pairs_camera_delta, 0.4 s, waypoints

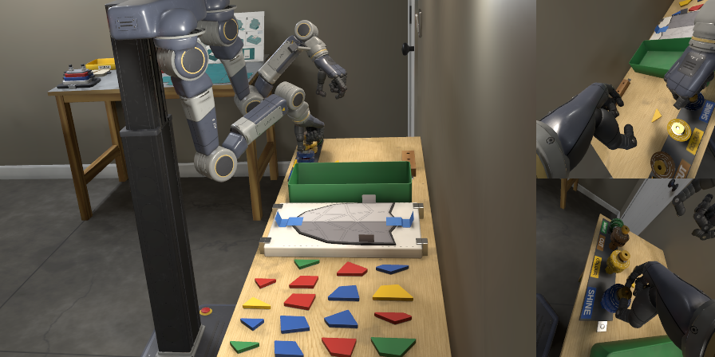R 122 -90 2023, 8 92 38, 50 -36 79, 9, tips 18 29 106, 19 62 108, 7 44 68, -10 40 61, -21 40 55. L 203 -257 2083, 3 95 32, -73 -20 66, 24, tips 16 -19 106, 17 -74 107, 6 -43 74, -10 -40 66, -21 -39 60. Base. Camera 775, -8 -92 -38

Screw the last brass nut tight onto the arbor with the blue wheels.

R: position x=+2 y=-1 z=+4 rotation rx=+0.4 ry=+4.7 rz=+1.5 grip=-9 thumb thumb_x=+1 thumb_y=+19 thumb_z=-9 index index_x=+2 index_y=-18 index_z=-11 middle middle_x=+0 middle_y=+0 middle_z=-3 ring ring_x=+0 ring_y=+1 ring_z=-4 little little_x=+0 little_y=+1 little_z=-3 | L: position x=+1 y=+0 z=+1 rotation rx=-0.1 ry=+0.0 rz=+0.0 grip=+1 thumb thumb_x=+0 thumb_y=+0 thumb_z=+0 index index_x=+0 index_y=+0 index_z=+0 middle middle_x=+0 middle_y=+0 middle_z=+0 ring ring_x=+0 ring_y=+0 ring_z=+0 little little_x=+0 little_y=+0 little_z=+0 | base forward=+0 left=+0 turn_left=+0.0
